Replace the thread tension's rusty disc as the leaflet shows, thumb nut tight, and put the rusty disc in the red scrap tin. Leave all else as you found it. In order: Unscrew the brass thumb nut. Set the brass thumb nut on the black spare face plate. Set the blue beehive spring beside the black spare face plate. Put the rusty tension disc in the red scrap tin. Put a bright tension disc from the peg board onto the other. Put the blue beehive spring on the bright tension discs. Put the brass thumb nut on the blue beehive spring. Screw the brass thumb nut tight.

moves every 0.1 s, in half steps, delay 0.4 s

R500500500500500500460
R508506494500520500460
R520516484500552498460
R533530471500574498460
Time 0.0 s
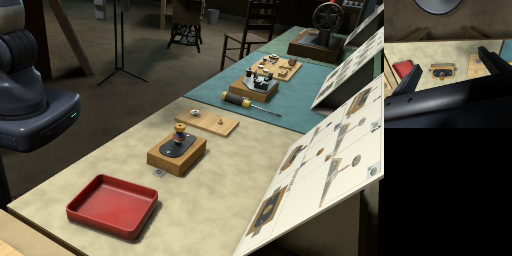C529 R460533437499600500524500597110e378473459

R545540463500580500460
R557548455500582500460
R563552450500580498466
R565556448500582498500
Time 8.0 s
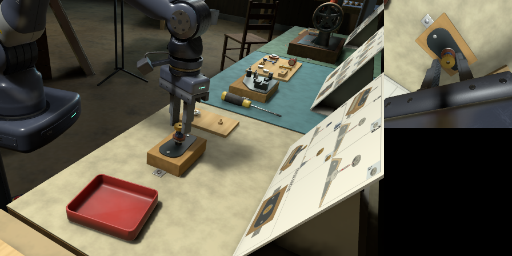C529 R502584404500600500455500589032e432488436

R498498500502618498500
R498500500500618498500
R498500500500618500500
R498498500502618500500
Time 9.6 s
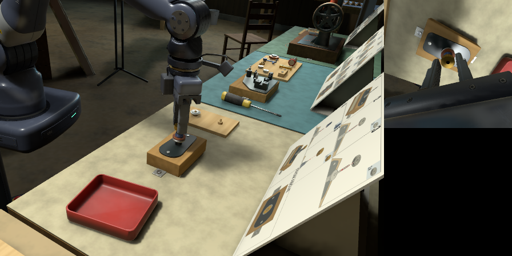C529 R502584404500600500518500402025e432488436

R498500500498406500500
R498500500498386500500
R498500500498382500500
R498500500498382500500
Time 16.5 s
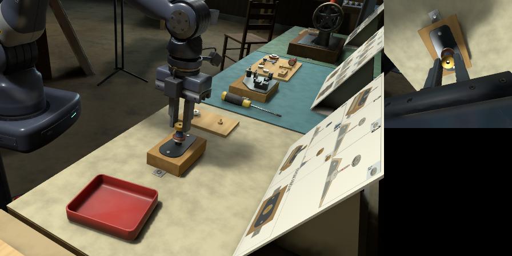C529 R502584404500600500594500465024e432488436

R498498500500384500500
R498498500498382502500
R498498500498382500500
R498498500498382500500
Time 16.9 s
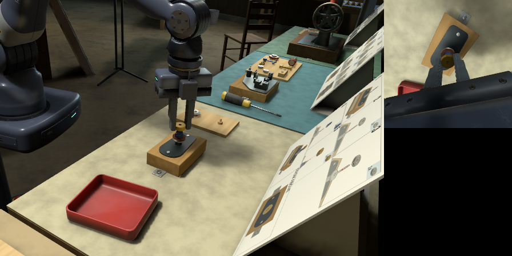C529 R502584404500600500586500551024e432488436

R496498500498382500500
R496498500498384500500
R496498500498382500500
R498498500498382500500
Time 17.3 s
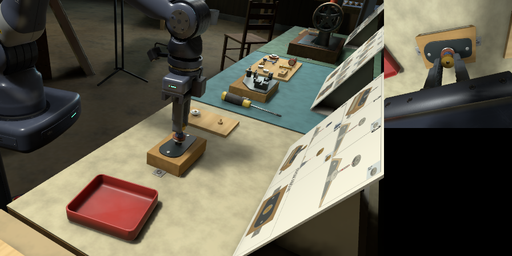C529 R502584404500600500514499599024e432488436

R498498500496384500500
R498498500496382500500
R498498500498380500500
R498498500498382500500
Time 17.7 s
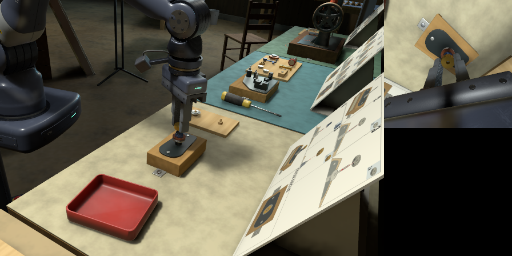C529 R502583404500600501432499573024e432488436

R498498500498382500500
R498498500500382500500
R498498500500408500500
R498498500500456500500
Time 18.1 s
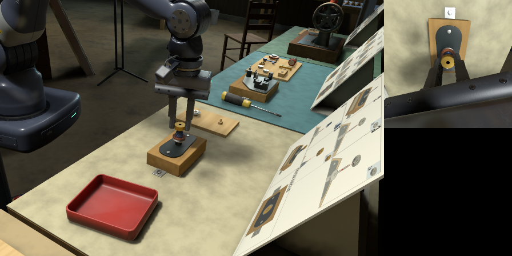C529 R502583404500600500400500493024e432488436

R498498500500490500500
hold
hold
R498498500500500500510
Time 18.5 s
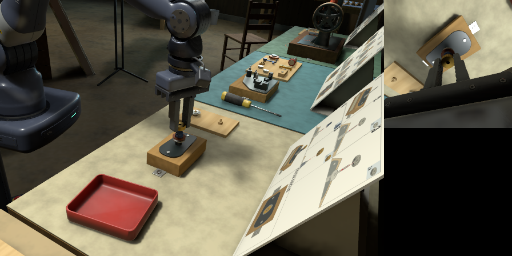C529 R502583404500600500431500428024e432488436

R498498500500500500508
hold
hold
R498500500500526500500
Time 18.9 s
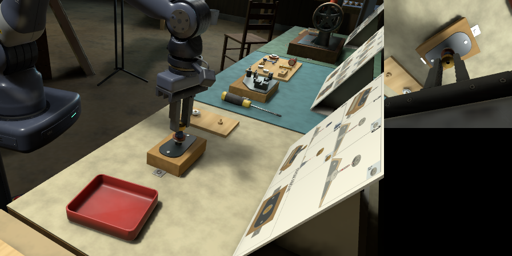C529 R502583404500600500432500427024e432488436

R498500500500574500500
R498498500500606498500
R498498500500616498500
R498498500502616500500
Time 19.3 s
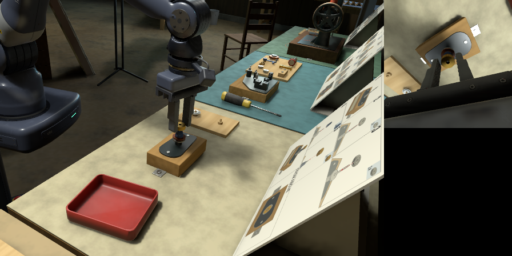C529 R502583404500600500430500428032e432488436

R500500500502618500500
R500500500500618500500
R498498500500618500500
R498498500502616500500
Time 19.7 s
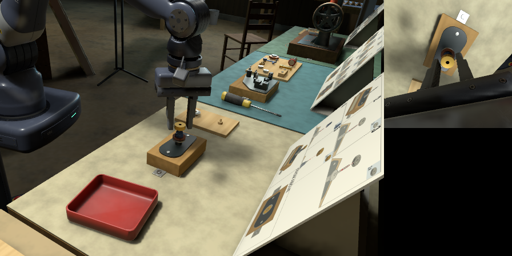C529 R502583404500600500400500499032e432488436

R498498500502618500500
R498500500500618500500
R498498500500618500500
R498498500502616498500
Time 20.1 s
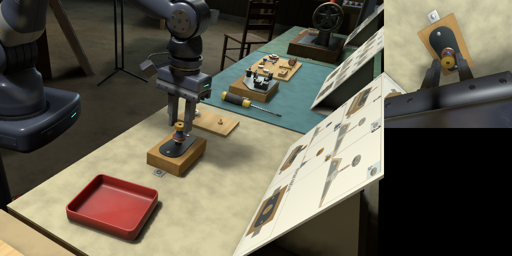C529 R502583404500600500437500577032e432488436

R498498500502618498500
R498500500500616500500
R498500500500618500500
R498498500502618500500
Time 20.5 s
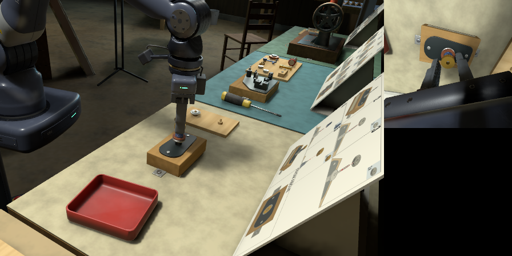C529 R502583404500600500521500598032e432488436

R498498500502618498500
R498500500500618498500
R498498500500618500500
R500498500502616500500
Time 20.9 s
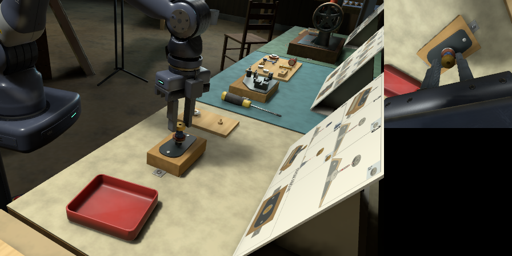C529 R502583404500600500589500545032e432488436

R500498500502618500500
R498500500500616500500
R498500500500616500500
R498498500500592498468
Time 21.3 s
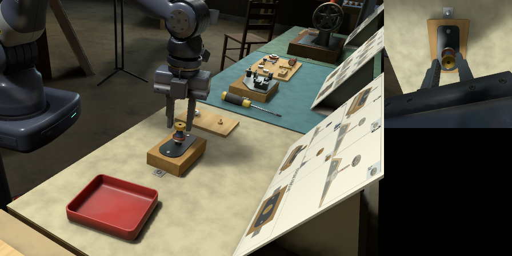C529 R502583404500600500591500458032e432488436

R498498500500546498500
hold
hold
R498498500500472500500
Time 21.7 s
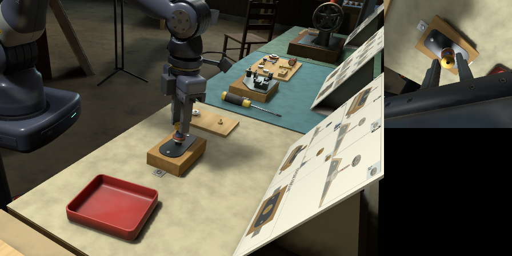C529 R502583404500600500527500404031e432488436

R498498500500424500500
R498498500500394500500
R498498500498384500500
R498498500498384500500
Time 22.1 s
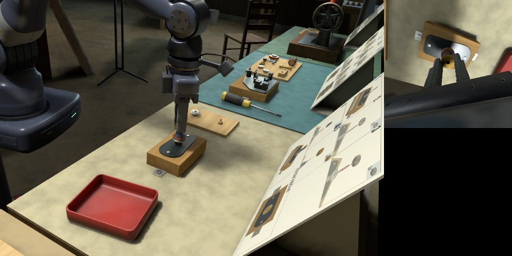C529 R502583404500600500519500402024e432488436

R498498500498382500500
R498498500498382500500
R498498500498382500500
R498498500498384500500
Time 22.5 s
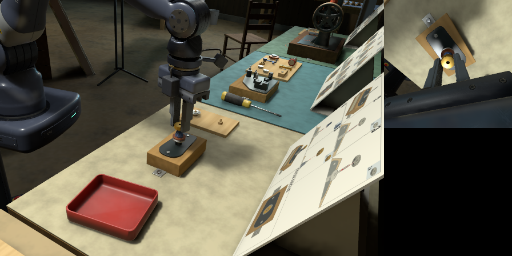C529 R502583404500600500583500445024e432488436

R498498500498384500500
R498498500498382500500
R498498500498380502500
R498498500498382502500
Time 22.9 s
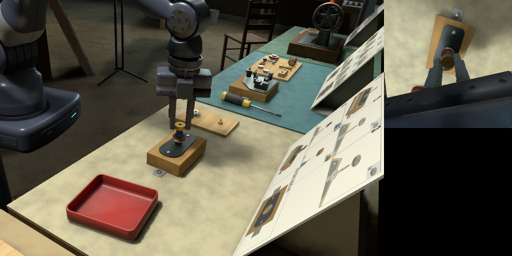C529 R502583404500600500595500530024e432488436

R498498500498382500500
R498498500498382500500
R498498500498384500500
R498498500498384500500
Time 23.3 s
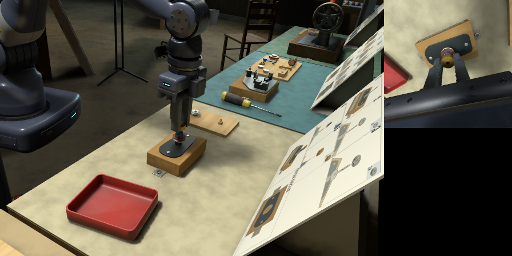C529 R502583404500600500536500593024e432488436

R498498500498382500500
R498498500498380500500
R498498500498384500500
R498498500498384498500
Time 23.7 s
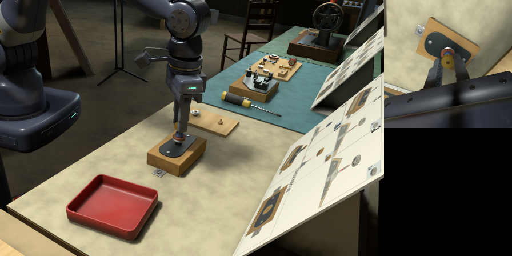C529 R502583404500600501450499587024e432488436

R498498500498384498500
R498498500498384498500
R498498500498382500500
R498498500500408500500
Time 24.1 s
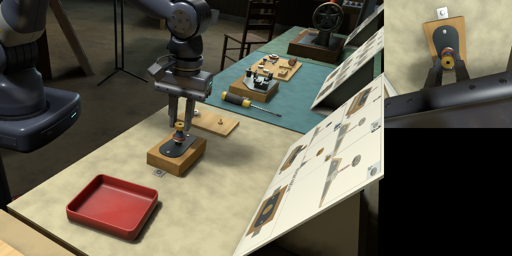C529 R502583404499600501401499515024e432488436

R498498500500458500500
hold
hold
R498498500500500500510
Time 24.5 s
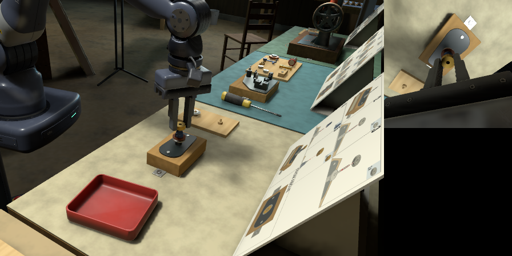C529 R502583404500600500425500434024e432488436

R498498500500500500508
hold
hold
R498498500500508500500
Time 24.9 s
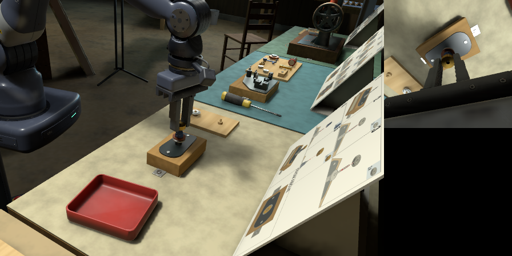C529 R502583404500600500432500426024e432488436

R498498500500550498500
R498500500500594498500
R498500500502612500500
R498498500502618500500
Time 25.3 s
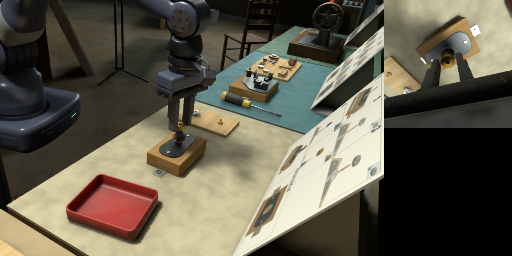C529 R502583404500600500432500427032e432488436

R498498500500618500500
R498498500500618500500
R500500500502616500500
R500500500502616500500
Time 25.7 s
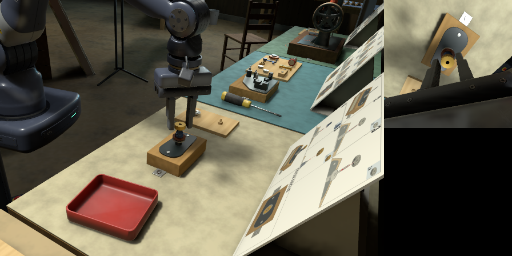C529 R502583404500600500401500488032e432488436

R498498500500616500500
R498498500500618500500
R498498500502616498500
R498500500502618498500
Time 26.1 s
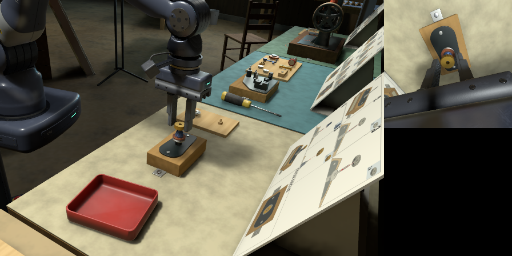C529 R502583404500600500428500569032e432488436

R498500500500618500500
R498498500500618500500
R498498500502616500500
R498498500502618500500
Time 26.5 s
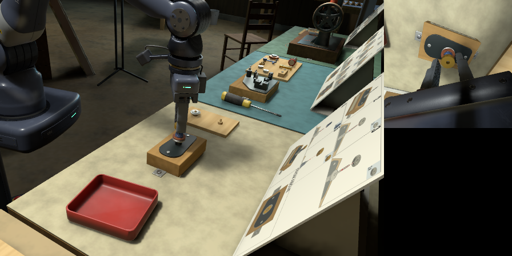C529 R502583404500600500509500600032e431488436

R498500500502618500500
R498500500500618498500
R498498500500618498500
R498498500500618500500
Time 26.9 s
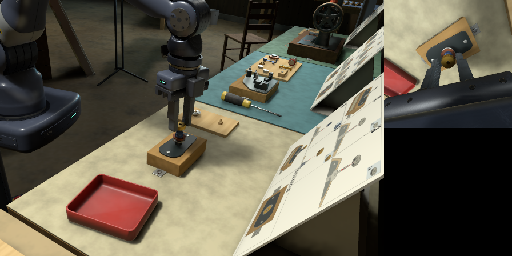C529 R502583404500600500583500555032e432488436

R500498500502620500500
R500500500502618498500
R498498500500616500500
R498498500500608500468
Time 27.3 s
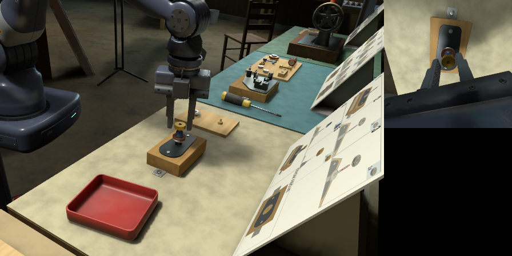C529 R502583404500600500595500469032e432488436

R498500500500566500500
R498500500500524500500
hold
R498498500500492500500
